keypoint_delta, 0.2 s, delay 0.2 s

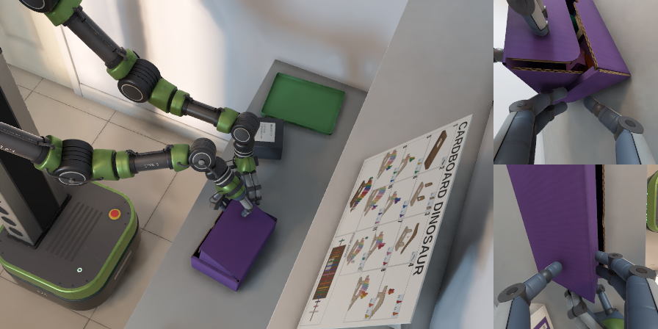R 24 1558 805, 16 98 -8, -84 18 51, 47, tips 0 -29 144, 12 35 147, -12 36 146. L 73 1624 870, 20 55 -81, -28 82 50, 23, tips 0 20 145, 12 -21 147, -12 -19 146. Base. Camera 2471, 3 85 52, 100 -4 0

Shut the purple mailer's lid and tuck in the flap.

R515507491466510519492495504t500503500i500494499m500494499 L496510502501492496494517509t500500500i500539479m500500500 B500500500
